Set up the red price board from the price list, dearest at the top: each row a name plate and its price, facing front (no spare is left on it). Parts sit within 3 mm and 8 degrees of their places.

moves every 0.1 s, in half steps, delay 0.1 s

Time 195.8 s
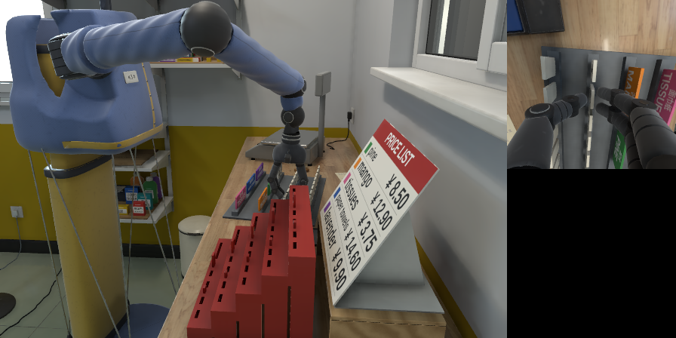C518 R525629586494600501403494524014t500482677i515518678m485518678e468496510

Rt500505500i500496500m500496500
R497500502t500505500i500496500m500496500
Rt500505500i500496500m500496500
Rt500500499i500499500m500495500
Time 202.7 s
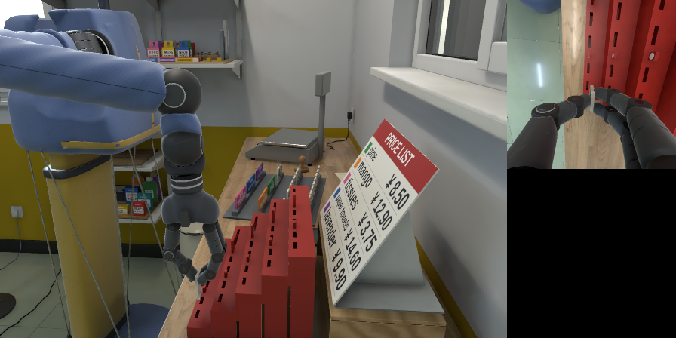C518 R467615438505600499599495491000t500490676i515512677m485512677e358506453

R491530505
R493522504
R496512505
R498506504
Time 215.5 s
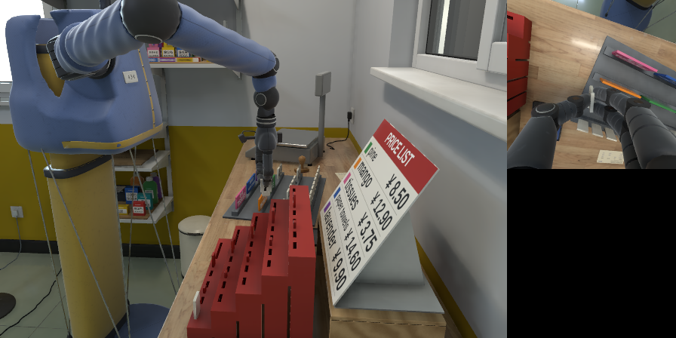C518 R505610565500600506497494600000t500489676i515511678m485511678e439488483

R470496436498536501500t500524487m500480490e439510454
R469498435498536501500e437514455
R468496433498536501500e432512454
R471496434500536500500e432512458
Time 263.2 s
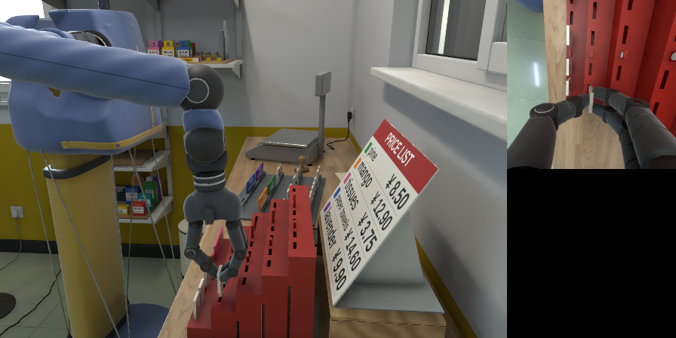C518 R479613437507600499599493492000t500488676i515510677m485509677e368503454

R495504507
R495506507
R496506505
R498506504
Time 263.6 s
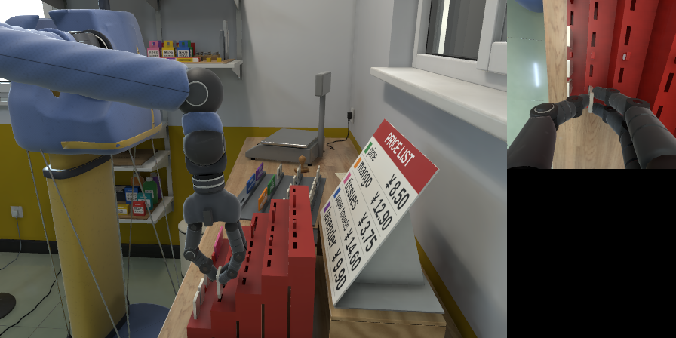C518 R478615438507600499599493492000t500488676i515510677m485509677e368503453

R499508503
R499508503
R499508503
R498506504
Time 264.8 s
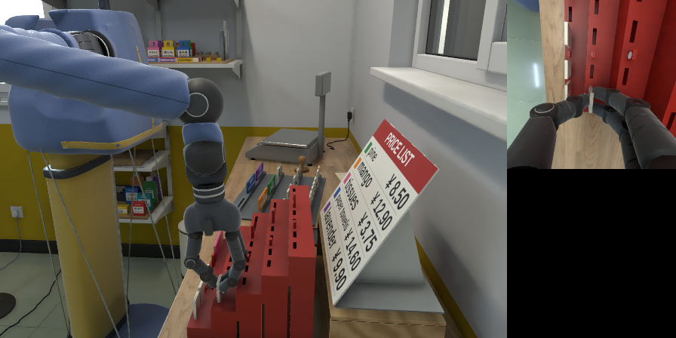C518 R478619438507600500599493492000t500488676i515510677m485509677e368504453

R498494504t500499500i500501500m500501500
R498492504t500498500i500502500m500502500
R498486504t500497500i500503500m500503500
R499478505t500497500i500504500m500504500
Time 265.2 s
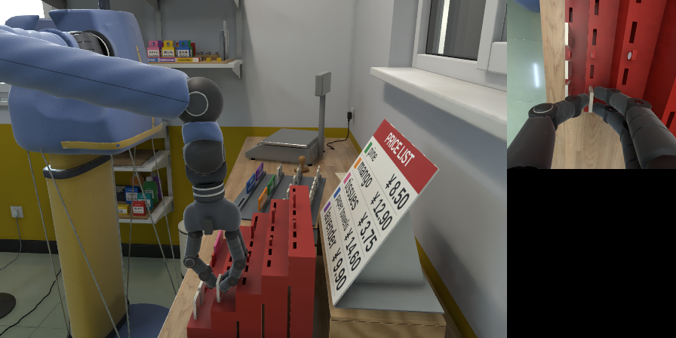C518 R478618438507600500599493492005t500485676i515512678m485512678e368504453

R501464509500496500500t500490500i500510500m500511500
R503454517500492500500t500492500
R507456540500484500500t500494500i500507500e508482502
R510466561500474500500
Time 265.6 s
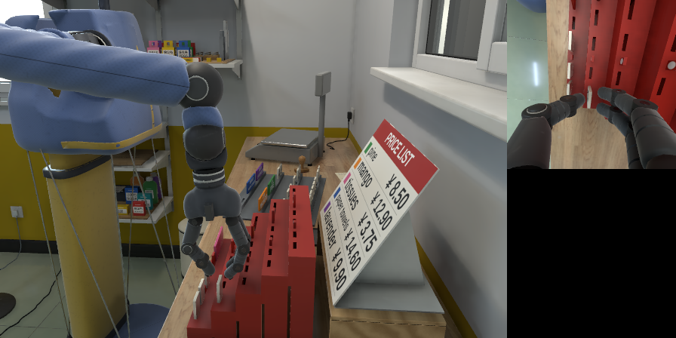C518 R479611440508600500600493496022t500476676i515521678m485521678e367503453

R513472571500466500500i500502500
R514478573501464502500m500501500
R515478570501462502500
R515482570500462500500
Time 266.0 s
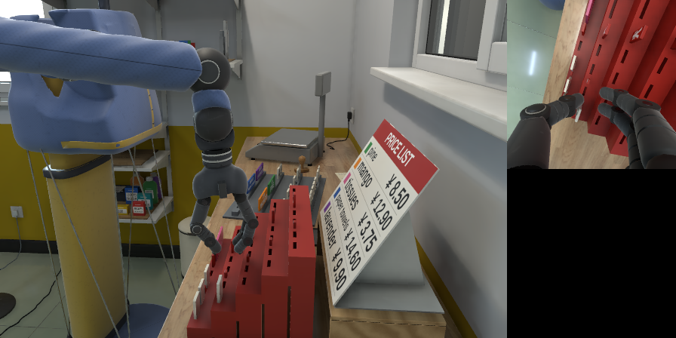C518 R482606455507600502597493521025t500475676i515523678m485523678e369500454

R514484568500462500500
R515484565500462500500e529482506
R515484563501462502500
R514486561501462502500
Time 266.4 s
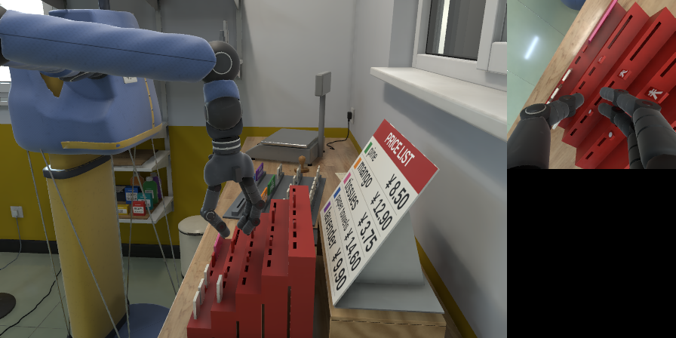C518 R486603469506600503587493548026t500475676i515524678m485523678e374497455

R516488560502462499500
R517488557502464499500
R517488557500464500500
R517490557500462500500
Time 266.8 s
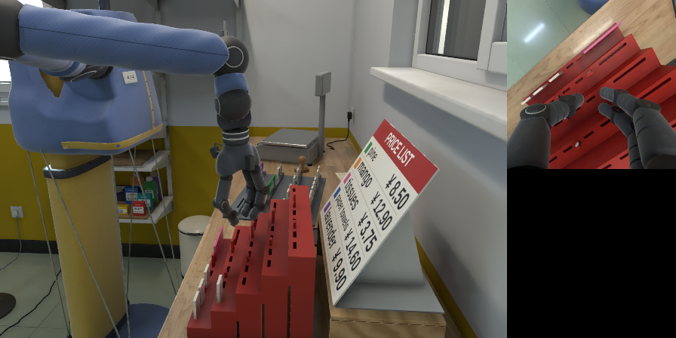C518 R490601481505600505570493571026t500475676i515524678m485523678e381495456

R518492554500462500500e538486510
R519492553500462500500e542482513
R519492553500462500500
R519492553500462500500
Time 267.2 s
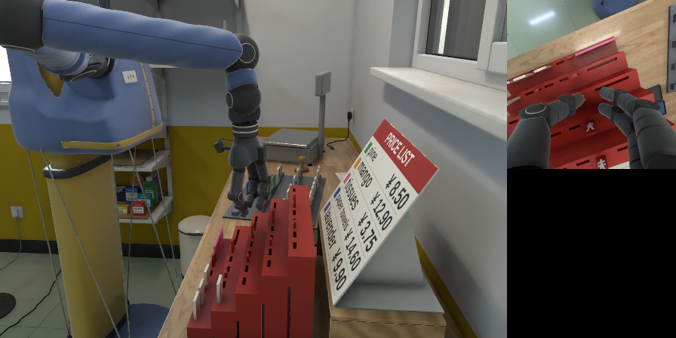C518 R494600493503600506547494588026t500475676i515524678m485523678e389491459

R519492553500462500500
R519494553502464499500
R518494554503464501500
R517494553500462500500e542486517
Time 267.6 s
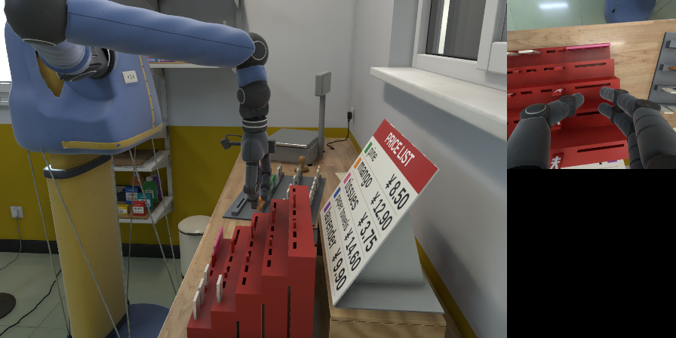C518 R499599504502600507521493598026t500475676i515524678m485523678e398489461

R518492554500462500500e543482519
R518492554500462500500
R516494555500462500500
R513494555500462500500
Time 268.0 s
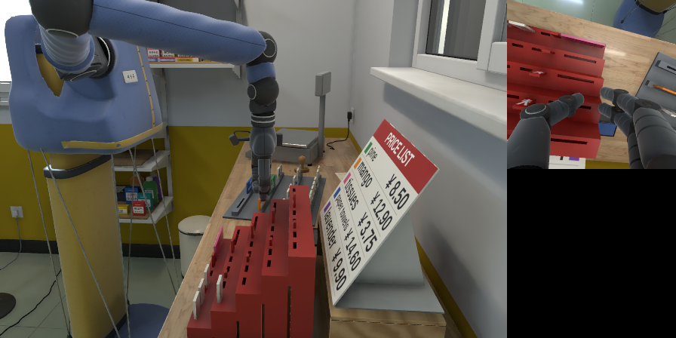C518 R503598515499600507492493599026t500475676i515524678m485523678e407485466

R513494555500464500500
R516496555500464500500e544488523
R519500556500462500500e545488525
R521502557502462499500e546490527
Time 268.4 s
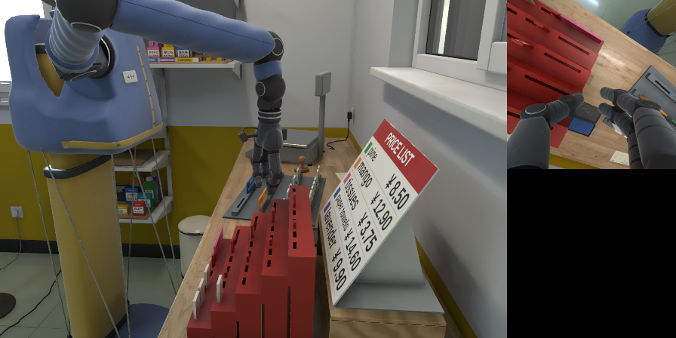C518 R507598526497600506465493593026t500475676i515524678m485523678e417482471

R523506556500462500500e548496528
R524508553500462500500e552500530
R528512556500462500500e553502532
R531516554502464499500e556502537
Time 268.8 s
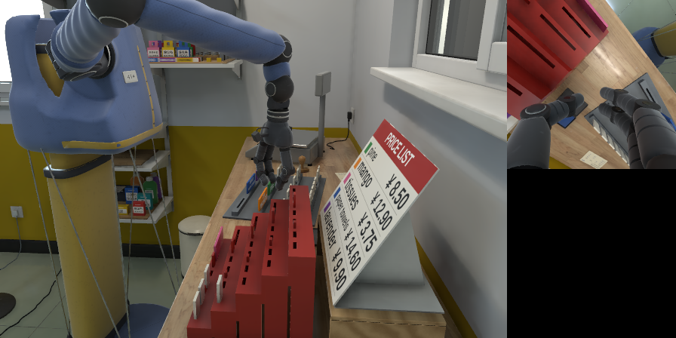C518 R512600538495600505439493579026t500475676i515524678m485523678e428480477

R536520553502464499500
R537520552499462498500
R540522553499462498500
R544526556499462498500
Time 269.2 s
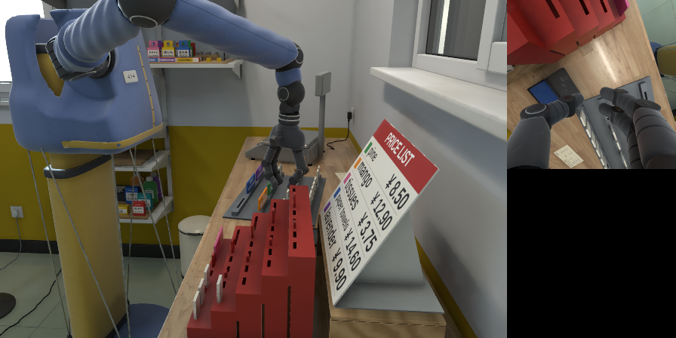C518 R521605549494600504419493559026t500475676i515524678m485523678e441480487

R546530556501462497500
R548532555502464499500e564514558
R547534554500466500500e563514561
R548534551499470498500e556518557
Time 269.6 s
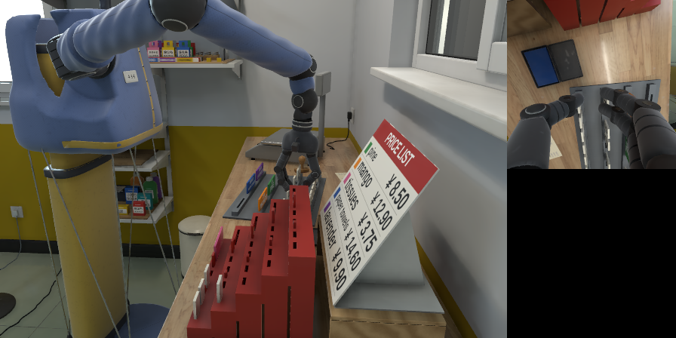C518 R531612560493600503406492534026t500475676i515524678m485523678e455482498

R541534543499482498500e546522547
R532532535
R520526523501498497500
R510520513
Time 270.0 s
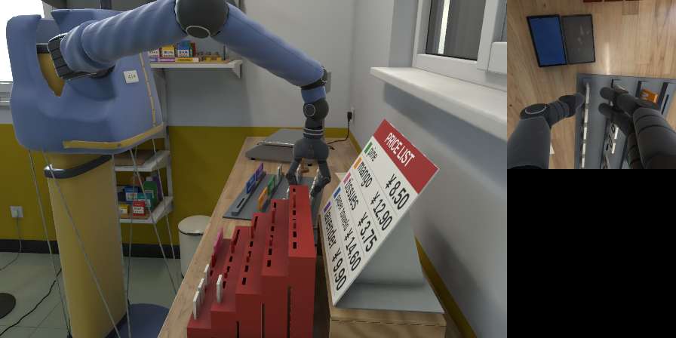C518 R540620569492600501403492523026t500475676i515524678m485523678e466485510

R501512506
R499506505
R499502503
R499498503
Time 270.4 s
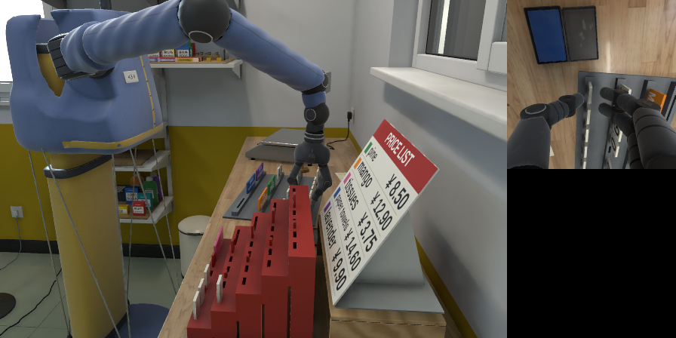C518 R541623570493600502403493523026t500475676i515524678m485523678e467488511

hold
hold
R498508501t500504500i500496500m500496500
R500520500t500505500
R501526502i500495500m500495500
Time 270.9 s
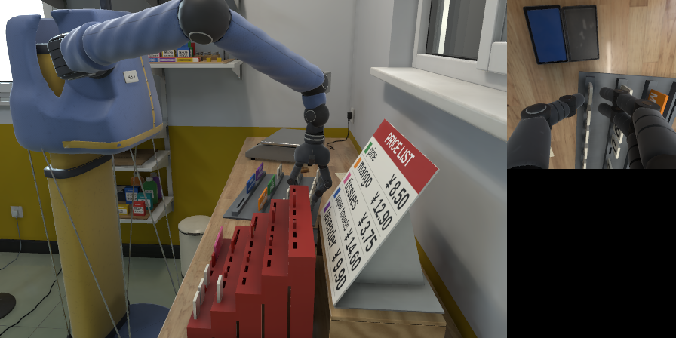C518 R541624569494600502403493523022t500477676i515522678m485522678e467489511

R499524503t500505500i500495500m500495500
R497518502t500504500i500495500m500495500
R497508502t500505500i500495500m500495500
R498500501t500505500i500495500m500495500
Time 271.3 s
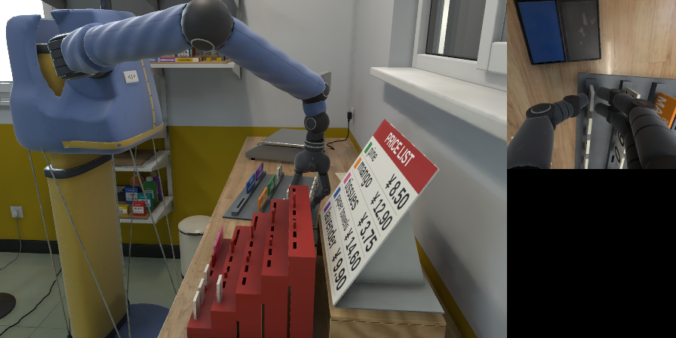C518 R541630569493600502403493523011t500483676i515516678m485516678e468493511

Rt500504500i500495500m500495500
Rt500505500i500495500m500495500
R499498503t500501500i500499500m500499500
Rt500509496i500493497m500493497
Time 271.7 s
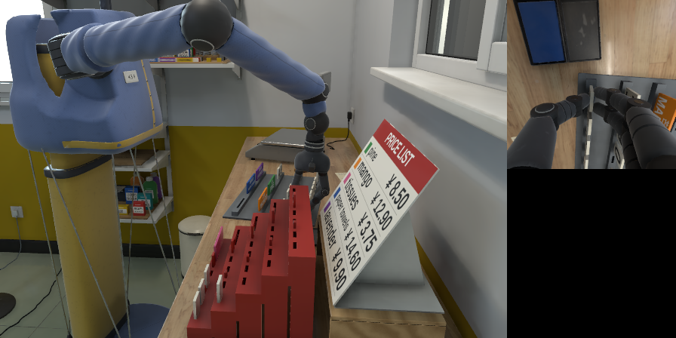C518 R541630569494600502403493523003t500487677i515512679m485512679e468493511

Rt500519490i500486493m500486493
R498496504t500526486i500480490m500480490
R498490504t500524487
R498482501t500524487
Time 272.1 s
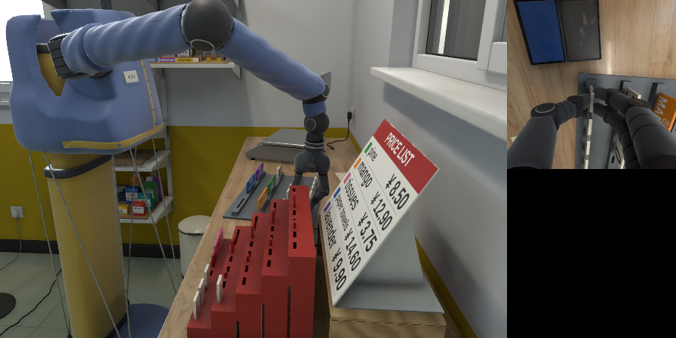C518 R541630569494600502403493523000t500489676i515511677m485511677e468493511

R498476501
R496466500500502500500
R491458496500506500500e489476493
R480454482500514500500
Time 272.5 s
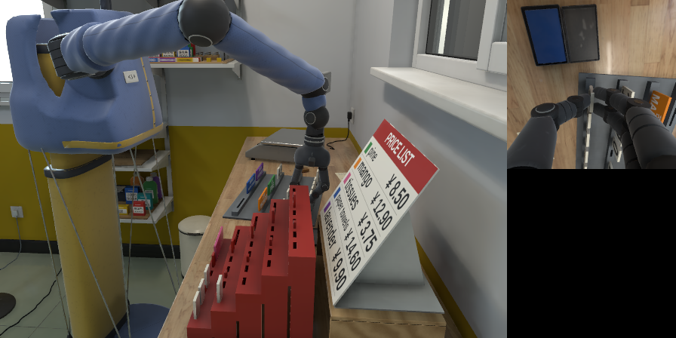C518 R541624569494600502403494524000t500489676i515511677m485511677e467490510

R469454467500522500500
R459458457500530500500
R456460452499534503500
R456462452499536503500
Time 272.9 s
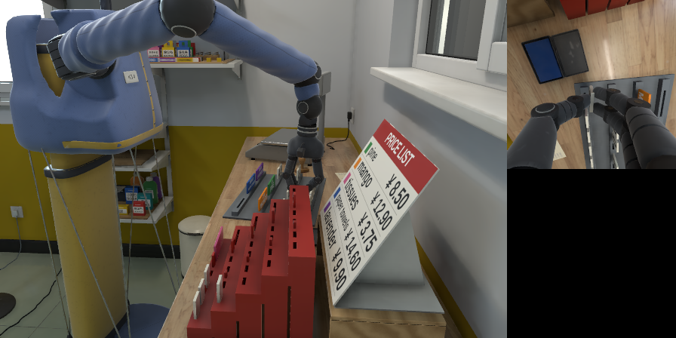C518 R534615561495600503409494541000t500489676i515511677m485511677e459485502

R456466456501536502500
R458470460500536500500
R459470461498536501500e450492457
R459472461499536503500
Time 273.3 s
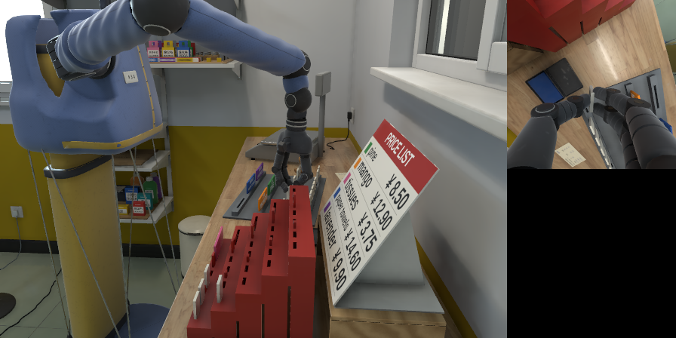C518 R525608551496600504424494564000t500489676i515511677m485511677e447484490

R460472463499536503500
R458476464500536500500
R459476466500536500500
R459478468501536502500
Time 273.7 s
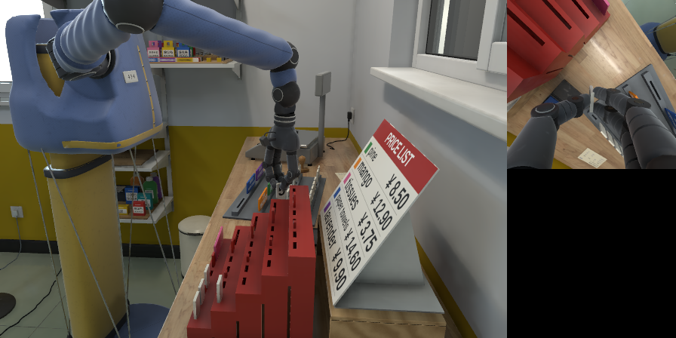C518 R516603542497600506444494583000t500489676i515511677m485511677e435483481

R458480471499536503500
R458486471498536501500e450502469
R460490470500536500500
R464492465501538502500
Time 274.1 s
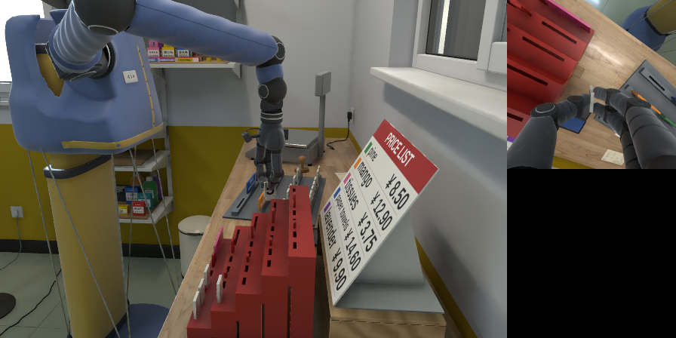C518 R507600535498600506469494595000t500489676i515511677m485511677e424483474

R471494461501536502500
R474496459498536501500
R477496460498536501500
R477494460500536500500e456510479
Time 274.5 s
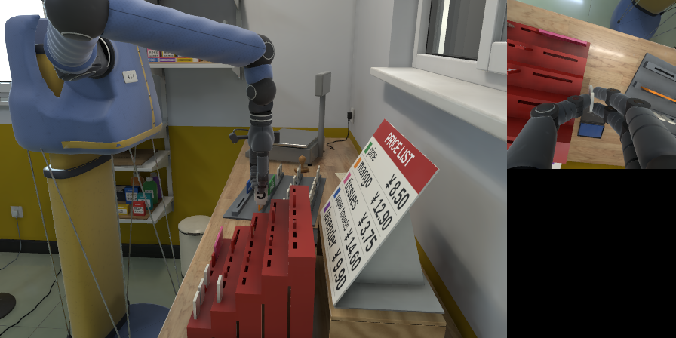C518 R501600526500600507496493600000t500489676i515511677m485511677e413486468

R479494459500536500500e456512479
R478496457500536500500e457512481
R478498457498536501500
R480496458498536501500
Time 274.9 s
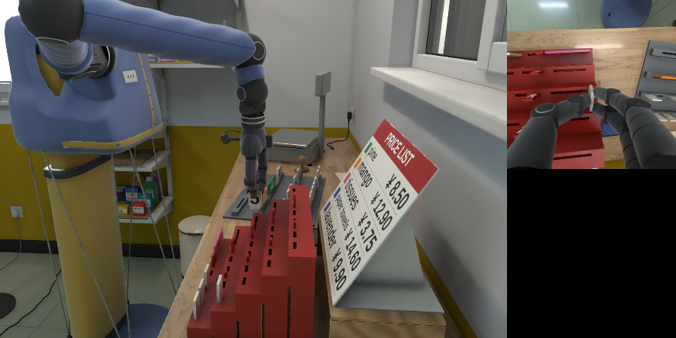C518 R496599515502600507527493596000t500489676i515511677m485511677e401488463

R482496457500536500500
R482496457500536500500
R481496455500536500500
R481496455498536501500
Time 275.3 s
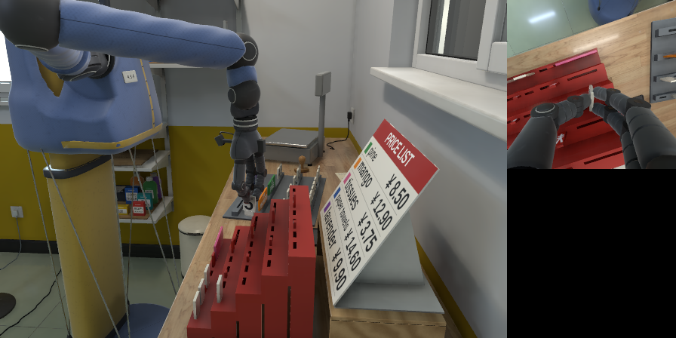C518 R493599506503600506549493587000t500489676i515511677m485511677e394491460

R481496455498536501500e463510489
R484496456499536498500e462508490
R483496454499536498500
R482498453498536501500
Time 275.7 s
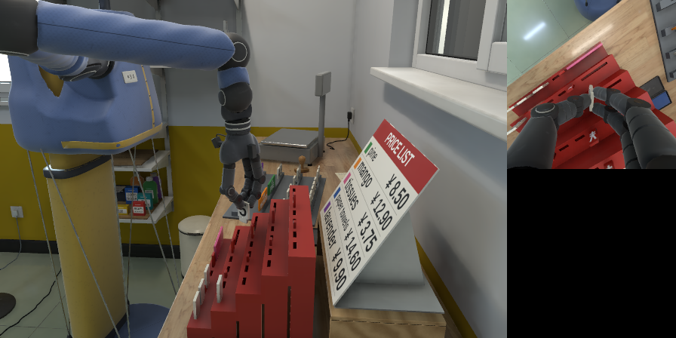C518 R489599496505600505571493571000t500489676i515511677m485511677e386493457

R482498453498536501500
R484498452500536500500
R483498450500536500500
R483498450498536501500
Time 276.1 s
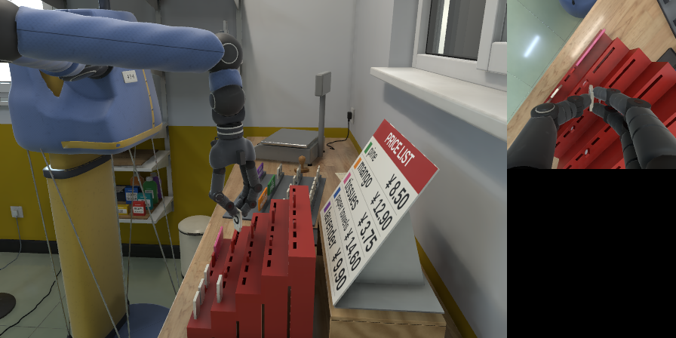C518 R486599484506600504587493549000t500489676i515511677m485511677e379496456

R483500447497536499500e472506495
R485502446499536498500
R484502445500538500500
R484506440500536500500
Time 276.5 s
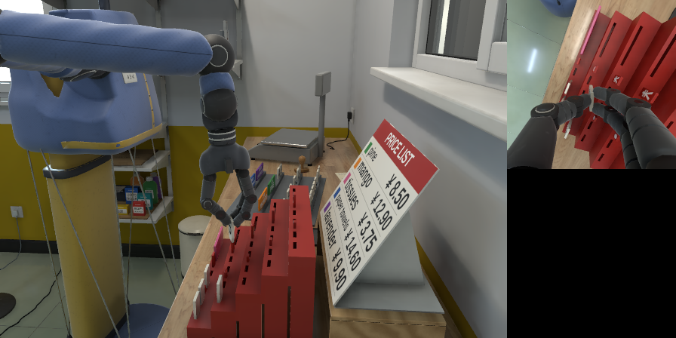C518 R482600472507600502597493523000t500489676i515511677m485511677e372498455

R487510438498536501500
R487516438497534499500
R491520441497530499500
R494526446499518498500e497506499
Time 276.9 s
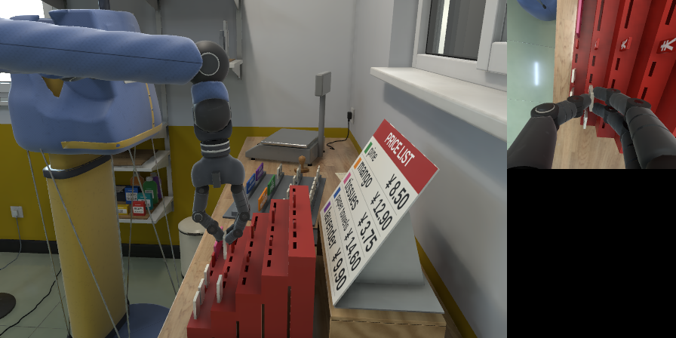C518 R479604458507600500600493497000t500489676i515511677m485511677e368501454

R498528457
R498526476
R498522492498500501500
R497512499
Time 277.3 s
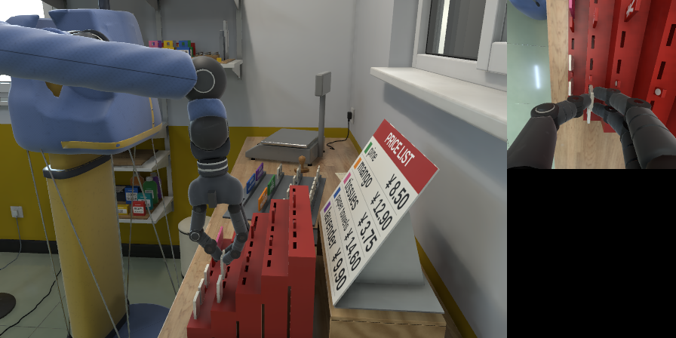C518 R479610450507600500599493492000t500489676i515511677m485511677e368502454

R499506503
hold
hold
hold
R499498503
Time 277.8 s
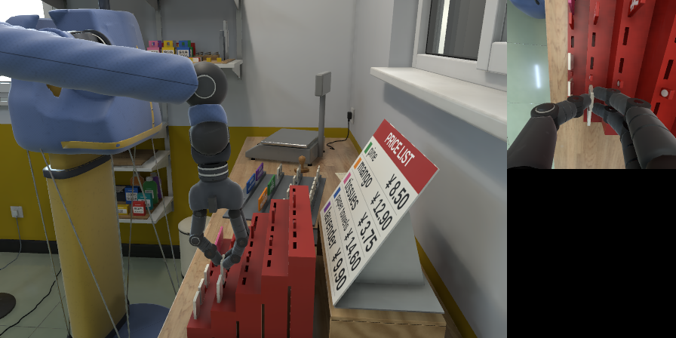C518 R479612449506600500599494492000t500489676i515511677m485511677e368503454

R500502500500498500500
R500506500
R499508503
R498506504
